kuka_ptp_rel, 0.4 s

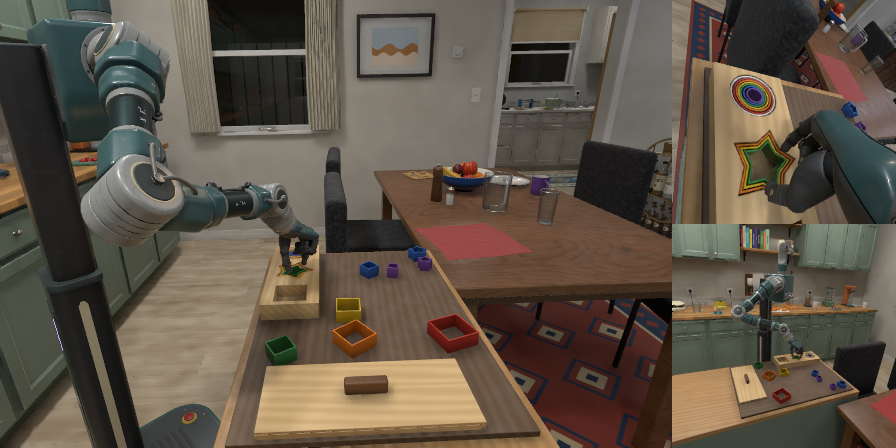R joints -36 49 0 123 28 -41 19, 329 -268 73, 0 1 -100, 98 21 0, 27, tips 15 18 124, 15 75 125, 7 45 62, -10 42 56, -22 42 51. Torso joints 844. Base. Camera -205 -971 492, 65 68 -34, 72 -70 -2

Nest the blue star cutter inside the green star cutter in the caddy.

PTP_REL {A1 9.28, A2 -2.21, A3 -0.36, A4 -2.76, A5 -0.46, A6 -7.73, A7 4.36}
GRIP(25.4)
SET_thumb({thumb_x 0.0, thumb_y 1.0, thumb_z 0.0})
SET_middle({middle_x 0.0, middle_y -0.6, middle_z 7.2})
SET_ring({ring_x 0.1, ring_y -0.8, ring_z 6.1})
SET_little({little_x 0.0, little_y -1.7, little_z 3.3})
